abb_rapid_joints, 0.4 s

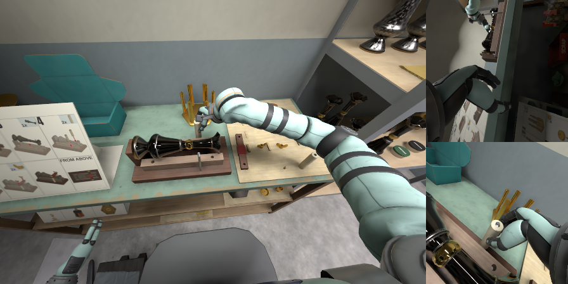R joints 67 40 -52 109 70 -83 97, 524 -2 918, -7 36 -93, 98 17 0, 15, tips 13 25 104, 18 54 106, 3 51 105. L joints 14 82 -99 116 -61 -110 143, 245 370 759, 84 22 -50, -53 59 -61, 44, tips 13 -10 104, 17 -67 105, 3 -67 105. Torso joints 208. Base. Head -6 44. Camera 159 -8 1320, 58 -8 -81, -11 -99 2
T_ROB_R: MoveAbsJ [67.5,40.3,-52.4,108.6,69.6,-82.9,97.0], vmax, fine, tool0;
T_ROB_R: g_MoveTo 15.0;
T_ROB_R: Set_thumb [13.3,24.6,104.3];
T_ROB_R: Set_index [17.6,53.8,105.5];
T_ROB_R: Set_middle [3.5,50.6,105.0];
T_ROB_L: MoveAbsJ [13.7,81.8,-99.3,116.3,-60.6,-110.1,142.8], vmax, fine, tool0;
T_ROB_L: g_MoveTo 44.2;
T_ROB_L: Set_thumb [12.9,-10.5,104.3];
T_ROB_L: Set_index [17.5,-67.1,105.4];
T_ROB_L: Set_middle [3.3,-67.5,105.0];
Set_torso [208.2];
Set_base [0.0,0.0,0.0];
Set_head [-6.3,44.3];

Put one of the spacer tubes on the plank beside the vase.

T_ROB_R: MoveAbsJ [65.0,39.5,-53.4,107.7,65.9,-80.4,95.7], vmax, fine, tool0;
T_ROB_R: g_MoveTo 0.3;
T_ROB_R: Set_thumb [13.3,38.6,99.3];
T_ROB_R: Set_index [17.0,42.9,102.2];
T_ROB_R: Set_middle [4.1,46.9,103.5];
T_ROB_L: Set_thumb [13.0,-10.5,104.3];
Set_base [0.0,0.2,0.0];
